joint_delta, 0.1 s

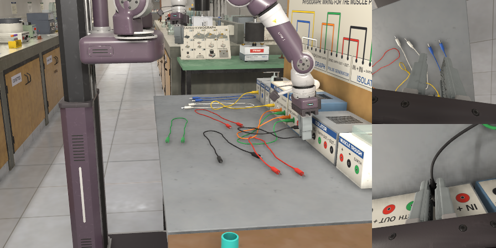R joints 13 71 18 56 4 30 -17, 565 -301 826, 11 1 -99, 0 100 1, 11. L joints 60 16 30 97 6 46 -90, 240 470 1048, -1 -19 -98, 42 89 -17, 24. Torso joints 804. Base. Camera 93 -1497 1217, 8 96 -28, 100 -9 -1

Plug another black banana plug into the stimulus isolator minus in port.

R499519487476503507500489 L497501499499499501503500 B500500500
